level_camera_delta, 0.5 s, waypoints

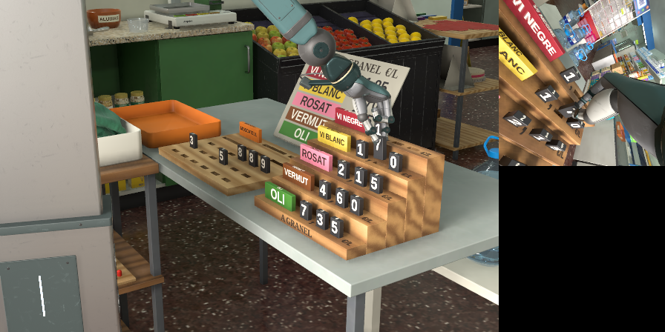R 270 422 1414, 22 94 -25, 87 -7 48, 0, tips 15 36 125, 16 59 126, 7 44 64. Base. Camera 1398, 0 33 95, 100 1 0

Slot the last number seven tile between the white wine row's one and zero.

R498505501499498497499t501508498i501493498m500500500 B500500500
